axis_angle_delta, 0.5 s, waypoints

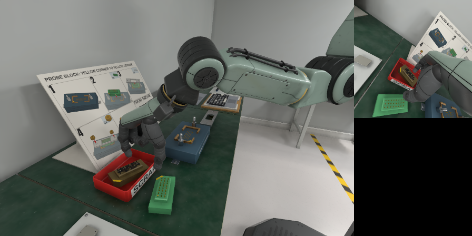R 489 474 89, 2 0 -100, 99 16 2, 47, tips 19 10 148, 19 101 150, 8 53 88, -13 49 79. Camera 206 703 353, 56 -72 -40, -78 -62 3

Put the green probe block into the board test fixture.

position: -5.6 -0.5 -2.0; rotation: -0.01 0.05 1.00 19.6; gripper: 4.6; thumb: 0.0 0.0 0.0; index: 0.0 0.0 0.0; middle: 0.0 0.0 0.1; ring: 0.0 0.0 0.0
